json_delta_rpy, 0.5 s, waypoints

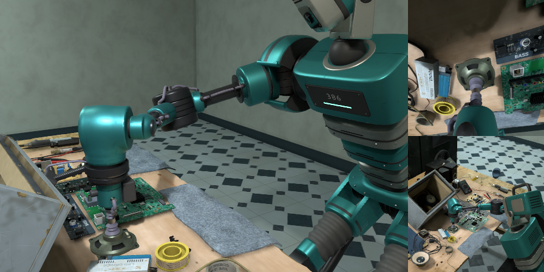R 590 -74 723, 0 0 -100, 0 -100 0, 0. Camera 730 459 1040, -50 -82 -27, -85 52 -1

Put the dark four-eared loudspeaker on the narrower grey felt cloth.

{"arm": {"position": {"x": -22.3, "y": 1.9, "z": 40.0}, "rotation": {"roll": 0.2, "pitch": 0.4, "yaw": -0.3}}}
